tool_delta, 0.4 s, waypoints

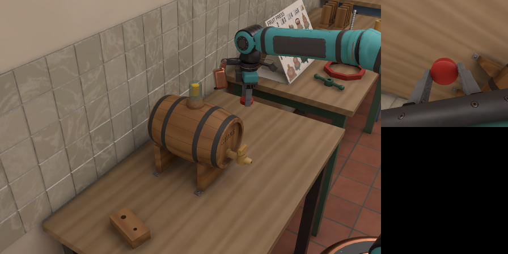R 195 718 1246, 1 100 0, 6 0 -100, 46. Camera 898, 0 56 83, 100 1 0

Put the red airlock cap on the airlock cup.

R432549361500500500490
